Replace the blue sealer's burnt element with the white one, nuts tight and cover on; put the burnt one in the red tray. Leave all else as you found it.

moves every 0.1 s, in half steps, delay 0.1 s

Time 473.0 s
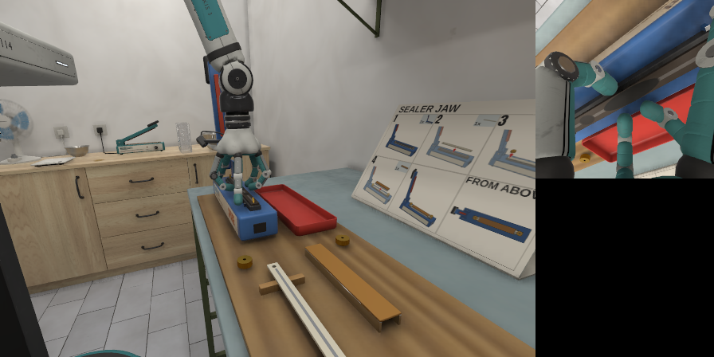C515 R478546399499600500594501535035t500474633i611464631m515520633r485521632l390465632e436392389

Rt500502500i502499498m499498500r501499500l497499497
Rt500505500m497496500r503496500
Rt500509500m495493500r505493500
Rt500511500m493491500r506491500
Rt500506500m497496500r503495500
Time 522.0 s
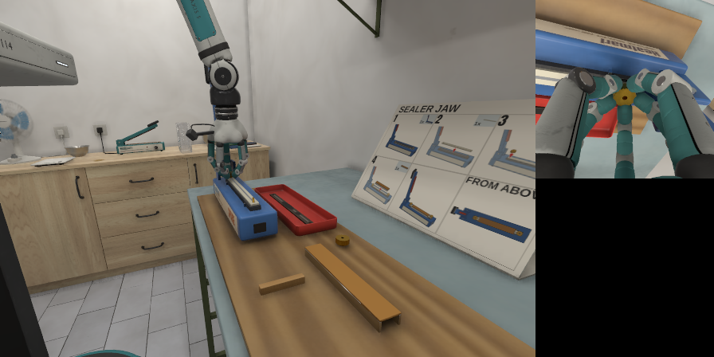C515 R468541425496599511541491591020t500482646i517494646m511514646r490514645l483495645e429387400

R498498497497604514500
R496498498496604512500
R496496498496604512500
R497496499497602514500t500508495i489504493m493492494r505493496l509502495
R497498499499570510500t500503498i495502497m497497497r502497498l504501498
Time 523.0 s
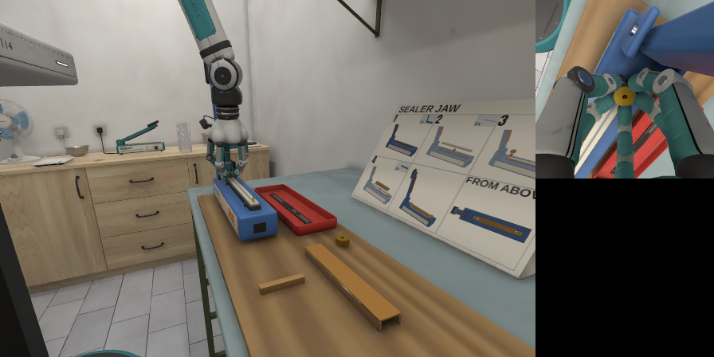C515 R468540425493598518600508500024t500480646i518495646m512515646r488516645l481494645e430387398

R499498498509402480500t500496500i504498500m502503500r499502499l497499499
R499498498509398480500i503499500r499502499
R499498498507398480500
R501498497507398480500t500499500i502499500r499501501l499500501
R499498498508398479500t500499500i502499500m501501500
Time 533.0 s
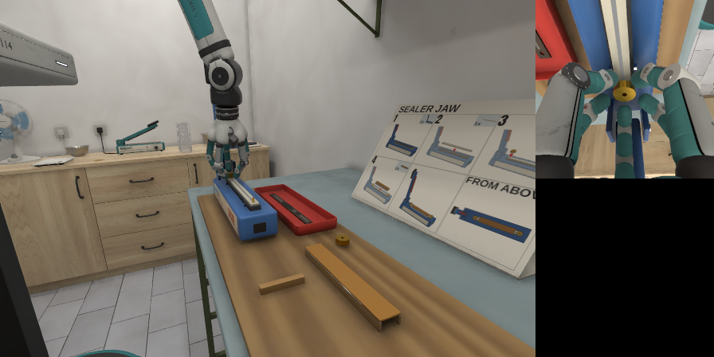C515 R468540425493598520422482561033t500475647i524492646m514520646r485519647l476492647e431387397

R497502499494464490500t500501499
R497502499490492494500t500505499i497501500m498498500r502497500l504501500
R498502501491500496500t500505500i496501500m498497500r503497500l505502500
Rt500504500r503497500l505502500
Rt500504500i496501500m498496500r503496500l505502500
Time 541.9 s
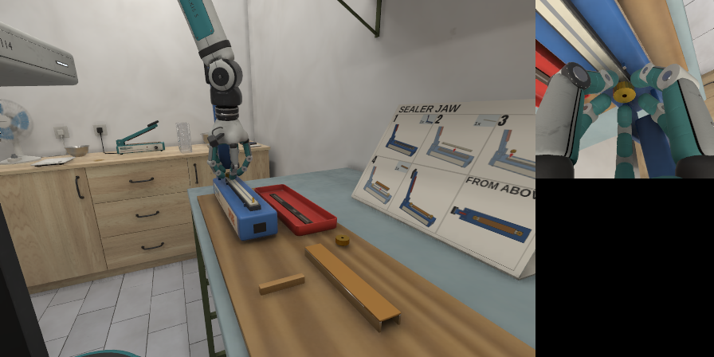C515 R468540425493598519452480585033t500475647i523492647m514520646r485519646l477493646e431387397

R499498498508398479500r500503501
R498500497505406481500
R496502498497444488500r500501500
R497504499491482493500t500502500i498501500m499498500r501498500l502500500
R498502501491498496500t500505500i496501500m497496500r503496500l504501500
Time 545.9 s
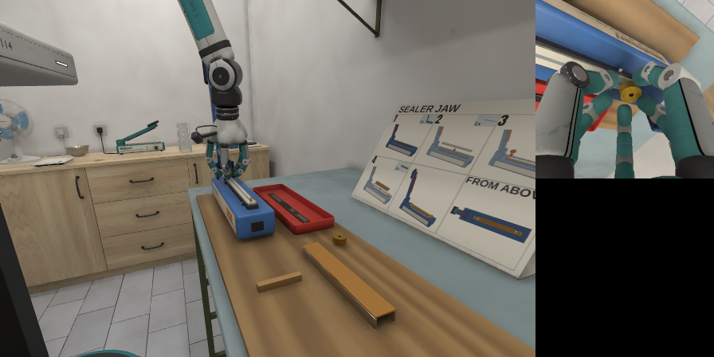C515 R468540425493598519498481598031t500476646i526492648m513520646r487518646l479492646e431387398

R498498497508398479500
R498498497508398479500m501499500
R499498498507398480500m500499499
R499498498507398480500i499500499m499499499l499500500
R498500497502424485500
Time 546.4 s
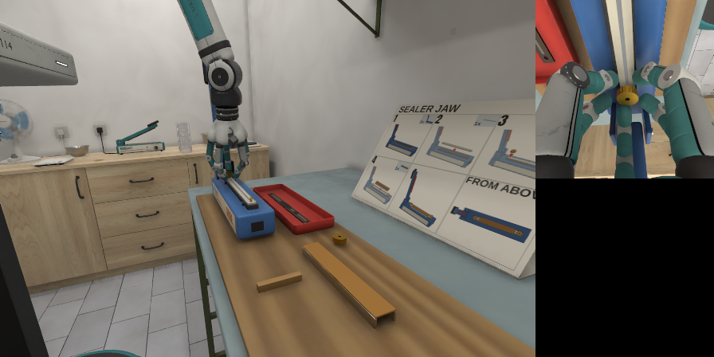C515 R468540425493598519417484553032t500476646i526493648m515520647r486519646l479492646e431387397

R501504497494464490500t500499501i497498499r499502501l498500501
R502504499491490493500t500502501i494498500m498497500l502501501
R498504501492500495500t500504501i495501500l503502501
R499504498493502497500t500505500i495501500m498496500l504502500
R499502498t500506500i496501500m498496500l505502500
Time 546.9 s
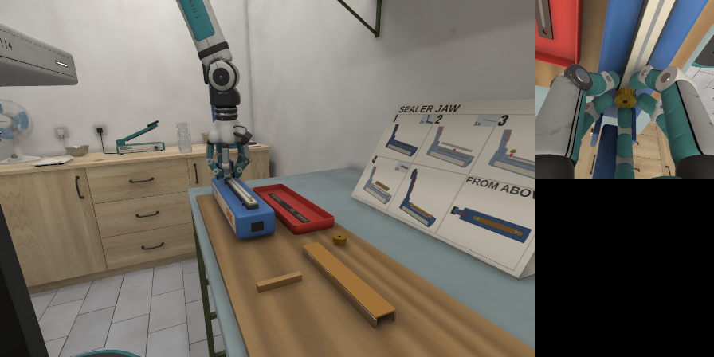C515 R468541425496599513405492530031t500478647i520494646m513518646r484522647l480493647e430387400

Ri497501501m497496501
Rt500503498i498500499m498498498r504495498l504501498
Rt500504496i494502496m495494495r507491495l508503495
R499500498499526503500t500508494i489504492m491489491r510486492l514505491
R498498497498566508500t500509495i487504492m490487491r511484491l516506490
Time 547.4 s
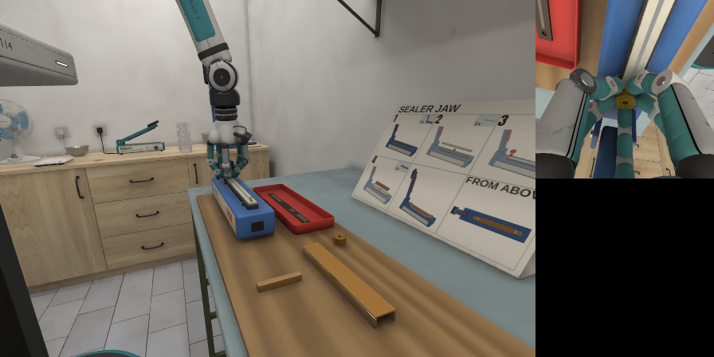C515 R468542425496599512406492532024t500485644i514495644m512515646r485521646l483494646e430387400

R500498496497592511500m489488491r510485491
R502498496496602512500t500505498
R503496498496604512500t500504498m487489491
R503496498496604512500r507483491l512506493
R506496499496606512500i491505494m485490491l511506493
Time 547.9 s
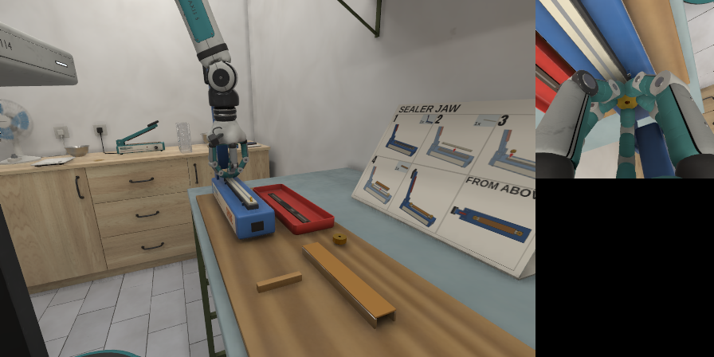C515 R467542425496599512463487592021t500488643i512495643m515512645r489522646l486494644e430387400

R506496499496606512500m484491490r505482491
R506496499496606512500i490507493m482493491r507485492l510503494
R509496499496606512500m480494491l509502495
R509496499496600509500m479494490l509501495
R511496498499564505500i490509493
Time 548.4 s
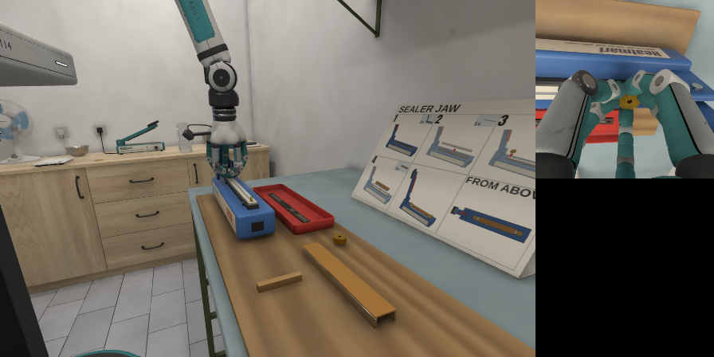C515 R466542425495599511554493584020t500488643i513494643m518511645r488519645l487496644e430388401

R508496498499526503500t501504497i490509492m478495490l509500495
Rt501504498i490510493m477496491
Rt501504498m476496490l509500496
R510496497502510499500t501504498i490511492m476497490l508500496
R510496497499546503500t501504498m475497490
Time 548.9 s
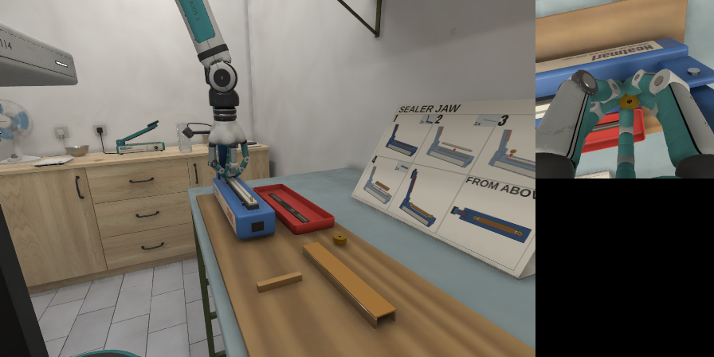C515 R466542425495599511569496573020t500488643i513493643m518510645r489519645l488494643e430388401

R510496497498578508500t501504498
R511496496497562507500t502504498i490512492l507501497
R509496495499528503500t502504497r505485493
R506496494t500504497i495511495m476497490r504485493l510507493
Rt500503498i494514493m476497490l512504492
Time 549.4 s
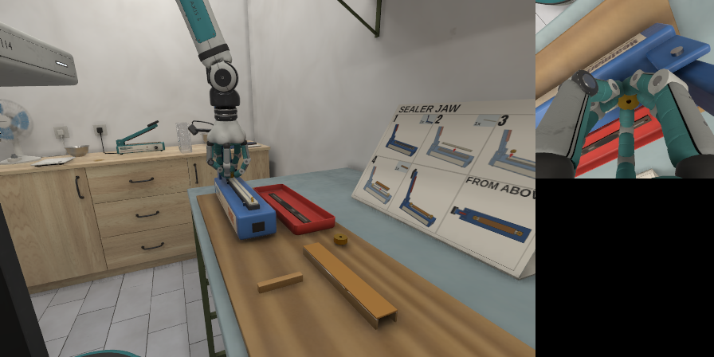C515 R467542426495599511591500542021t500488643i511492643m517512646r489519645l488493644e430388401

R505498492500510500500i494515493r505484492
R506496494498546504500t500505497m478493489r509488493l511502493
R506496494496578509500r509490493l510501494
R506496494497562507500t500503499i492516492m476493489r509491494l508501495
Ri491515492r507489494
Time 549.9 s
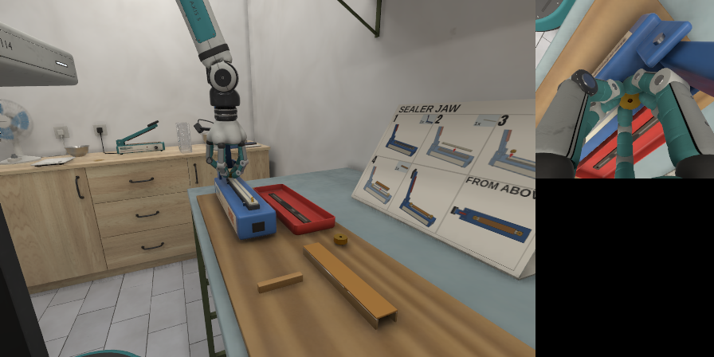C515 R467542426494599511600505509021t500488643i513492643m519512646r488517644l490493642e430388401

R506496494500508500500t500505498r508489494l508500496
Rm477492488r508491494
Rt500504497i491508493m487489491r506494496l507500496
R505496492503504501500t500501499i497504498m495497498r502498499l503500499
R505494492505504501500t500499500i500501500m501500500r500501500l500500499
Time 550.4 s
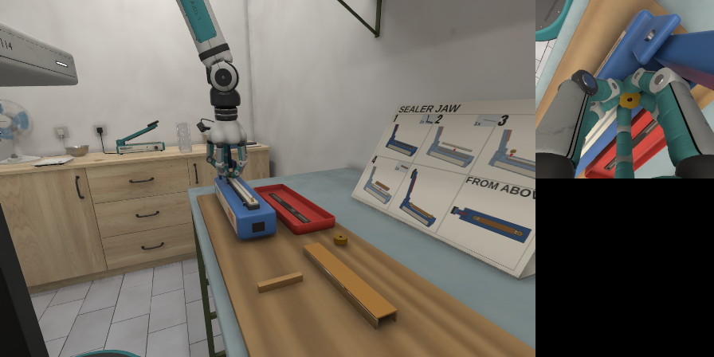C515 R467542426494599512600505504021t500487644i514491644m516516647r488515644l489493643e430388401

R505492492508504502500i501501500r499501500l499500500
R503490493511502503500m499501500
R503480493510496501500t500500499i500502499m499501499r499502500l499500499
R501474495506488499500t500498499i502502499m500502499r498503500l498499499
R500478496503468493500t500492501i506501500m501504499r497505501l493499501
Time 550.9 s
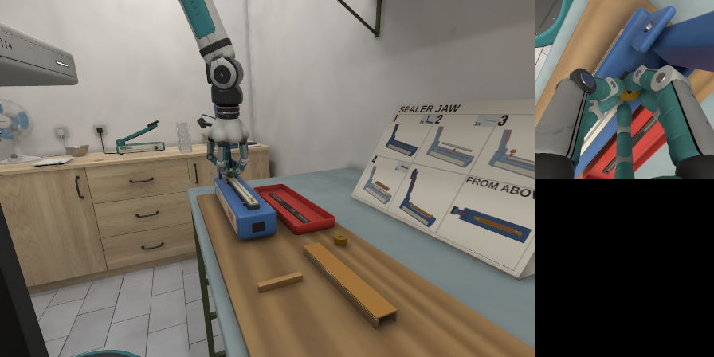C515 R468539425492598519600507506024t500485644i516491644m517518647r487517644l487493643e430386397

R498486497503444489500t500491502i507500502m500503500r497505502l491499503
R498492497502424485500t500492502i506500502m499502500l491500503
R498496497503414482500t500495502i504500502l493500503
R498498497503410482500i503501501m498500500
R499498498504408484500m499500500r500500501
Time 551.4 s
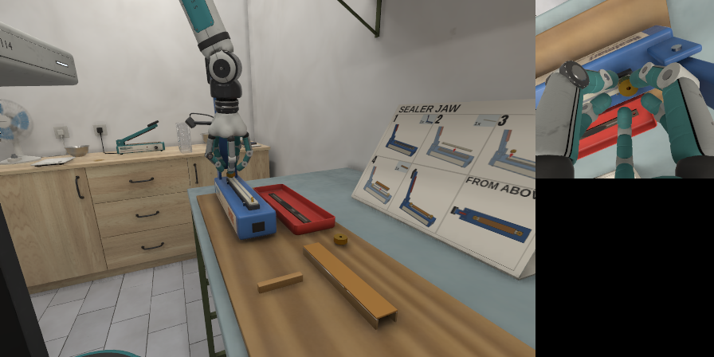C515 R468536424493598517583496556036t500475646i523491646m517521646r484521646l478492646e429384397

R499496498504408484500
R498498497504408484500l499500500
R498498497504408484500
R498498497502412485500
R499498498503424486500
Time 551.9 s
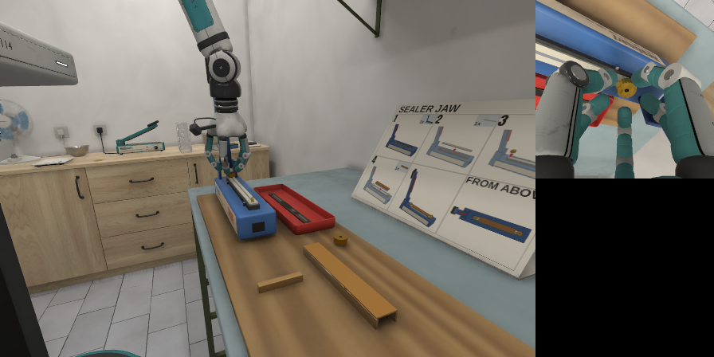C515 R468536424495599516502485599037t500474647i525492646m516521646r484522647l475492647e428384397

R499498498503440489500
R498498497501466495500
hold
R499498498
hold
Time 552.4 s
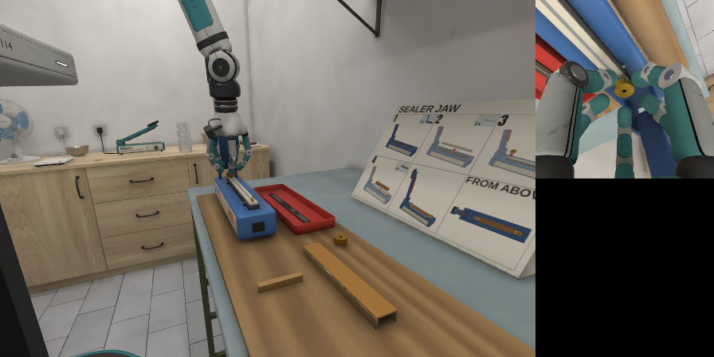C515 R468536424495599515466484593037t500474647i525492646m516521646r484522647l475492647e428383398

R499500498
R499508503
R499516510499500498500
R499518510
R499516505497500499500
R498512501
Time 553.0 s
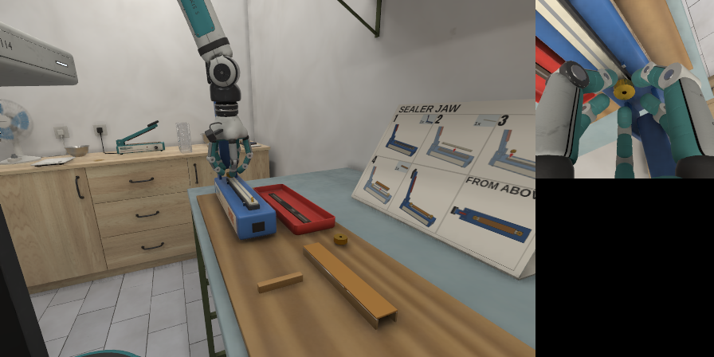C515 R468539426496599514466485593037t500474647i525492646m516521646r484522647l475492647e429386400

R500508500t500502500i499500500m499499500r502499500l502501500
R497504499499500498500t500505500i496501500m497497500r504497500l505502500
R497504499497500499500r504496500
Rt500504500i496502500m497496500r503495500l505502500
Rt500504501i496502500m497496500r503495500l505502500
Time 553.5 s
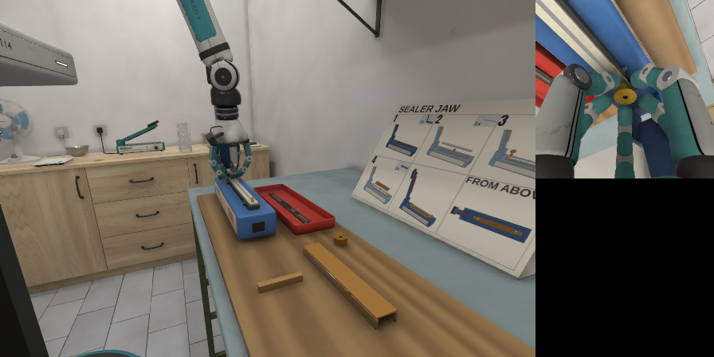C515 R468541426496599512466487593029t500479646i522493646m514519647r487518647l478493647e430387401

Ri496502500m497496500l504501500
Rt500500499i497501499m498498499r502497498l503501498
Rt500504497i491502495m494493495r506491494l509502495
Rt500509494i486504491m491488491r510486490l514504491
R497500499500508500500t500511495i485505491m490487491r511486490l515505491
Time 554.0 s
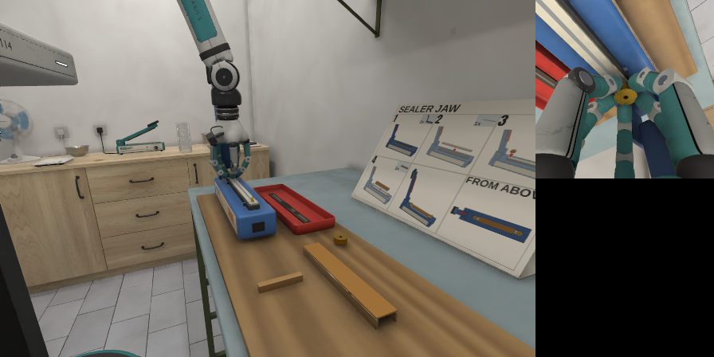C515 R468541426496599512466487593021t500482646i519494646m511515646r489515647l483495646e430388401

R496500498499542505500
R496498498497578511500t500509495
R496498498497596511500
R497498499497594511500t500509495i487508492m487491492r507484491l515499493
R497498499498560508500i489511493m485493492r504483491l516495493
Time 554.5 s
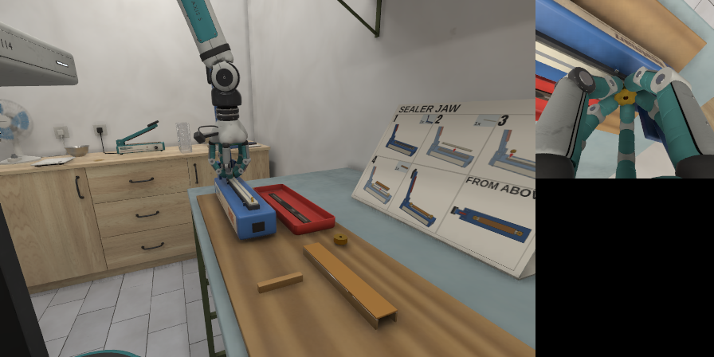C515 R468542426496599512513489599019t500483645i515491645m515512645r493516646l483500645e429388401

Ri491514493m485494492r501482491l516492493
Ri492516493m484494492r499481491l517490492
Rt500510494i493517493m485494492r498480491l518489492
R499498498501508502500i493518493m485494492l518493491
R499498498499546505500r498479490l517497491
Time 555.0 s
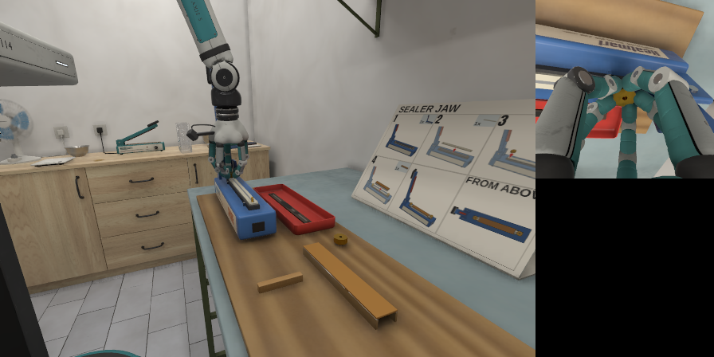C515 R468542426496599511538491592019t500482645i514489645m513512645r495517646l483496645e429388401

R500500496498578508500t500511494i490508493m488494493l518499491
R497500495498560508500i489499495m492493494r501484492
Rt500512494i485496493r505486492l515505491
Ri484495493m489492493r509492494l513505492
R496500498500502500500
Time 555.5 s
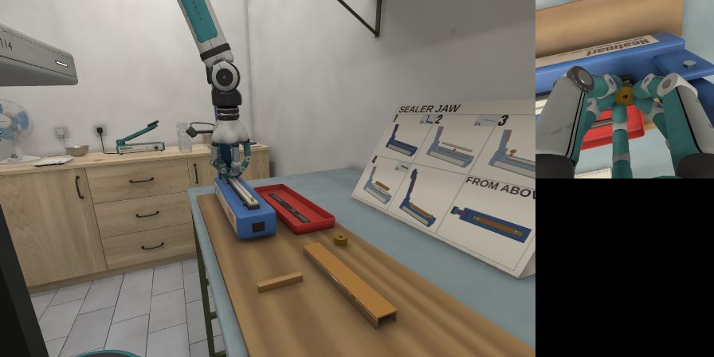C515 R468541426496599512570494571019t500482645i518503644m511514645r486508644l485491645e430388401

Ri483496492r510493494
hold
R496500498498506501500
R496500498499538505500i483496491m490491493r511493494l513505493
R496500498498568508500
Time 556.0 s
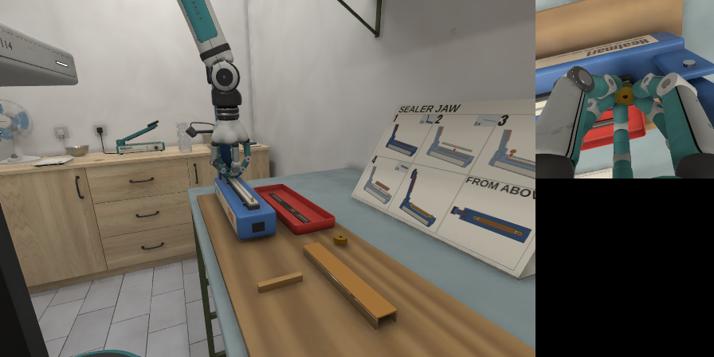C515 R468541426496599511572495569019t500482645i518502644m511514645r487510645l485492645e430388401

R496500498500554507500
R496500498499522503500i483500490m491491493l515501492
Ri483502490r508489493l516499492
hold
Rt500509495i487503493m494493495r505492495l512500494
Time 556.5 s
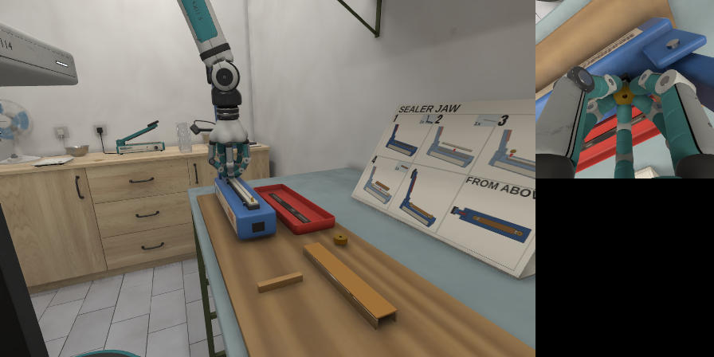C515 R468541426496599512591499542019t500482645i518498644m510514645r490513645l483495646e429388401

R496500498503500501500t500503498i495501498m498498498r502497498l504500498
R496498498505500501500t500499500i500499500m500501500r500501500l500501500
R498496497509500504500i501499500l499500500
R498492497512500504500t500499500m500501500
R499482491t500499500i501499500r500500499l499500500
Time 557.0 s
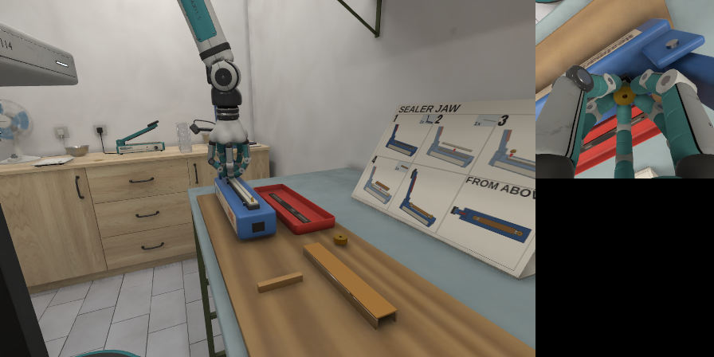C515 R468541426495599514591498542022t500480645i519498645m511515645r489514646l482495646e430387400

R502472485t500497500i503499500m502502500r499502499l498499499
R509470469495500499500t500497500m502503500r498503500l496499500
R517476450486500497500t500496501i503498501m503504501r496505501l495498501
R522480436481500492500t500497501i503497501m503504501r497505501l496498501
R523484433479500492500t500497501i503496502
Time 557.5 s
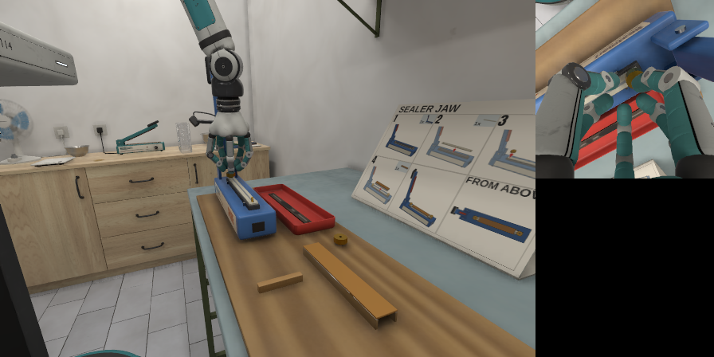C515 R470536420495599514591499542029t500477646i522496645m513518645r487517646l478494646e429383395

R520486439481500495500i502497501l498499500
R517488450485500495500
R509492472i501499500
Rm500501500
hold
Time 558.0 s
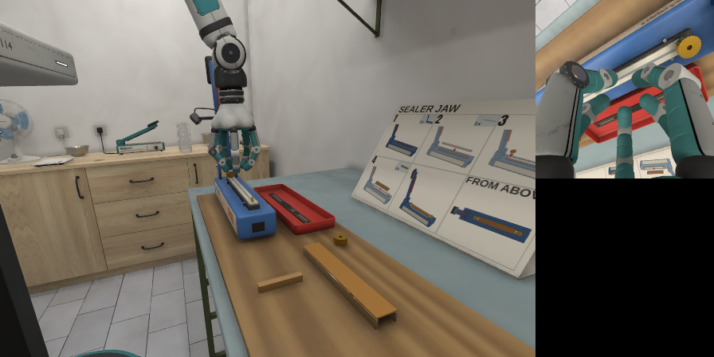C515 R475533406500600500591500542035t500474647i525492646m515521646r485521646l475492646e428381392

R499500498
hold
hold
R527498472500470500500
R558500445500440500500
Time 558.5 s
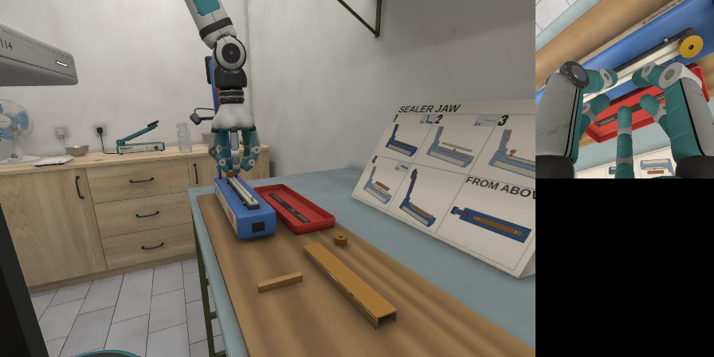C515 R475533406500600500591500542036t500474647i525492646m515521646r485521646l475492646e428381392

R577502426500424500500
R584502422499418498500
R586500421499414498500
R584500422500414500500
R585502424500414500500
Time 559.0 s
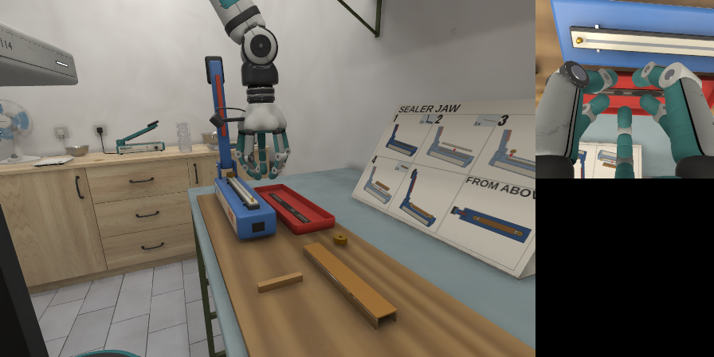C515 R495533388500600500544500590036t500474647i525492646m515521646r485521646l475492646e435388381

R585502424499414498500
R586502421499412498500
R586502421499412498500
R580512427499412498500
R565530440501412497500
